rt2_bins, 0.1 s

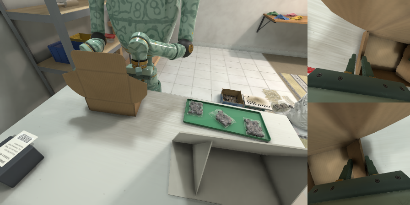R 428 -145 860, 29 0 -96, 4 -100 1, 37. L 395 79 896, 14 0 -99, 3 -100 1, 19. Base. Camera 903 256 1297, -73 -15 -66, -22 98 1

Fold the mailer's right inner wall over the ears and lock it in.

0 130 126 124 128 122 129 194 128 128 133 128 128 128 209 128 128 128
